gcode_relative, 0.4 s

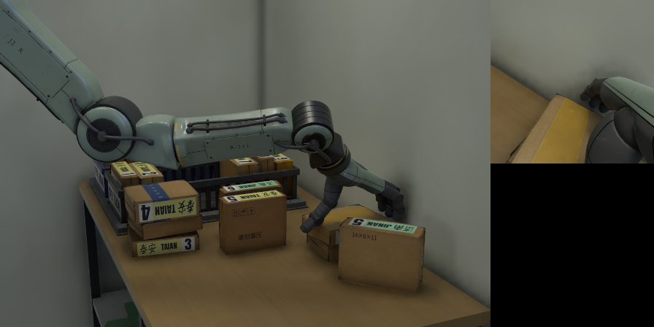R 729 -258 57, 3 21 -98, 100 -2 2, 115, tips 20 -37 133, 27 148 133, 5 149 134, -16 149 129. Base. Camera -22 -1221 521, 46 84 -27, 88 -48 -1

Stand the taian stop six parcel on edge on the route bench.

G91 G1 X-0.3 Y0.4 Z-0.8
M100 (thumb) 0.0 5.8 3.5
M100 (index) 0.1 -5.2 4.7
M100 (middle) 0.0 -4.6 3.8
M100 (ring) -0.1 -4.7 3.8
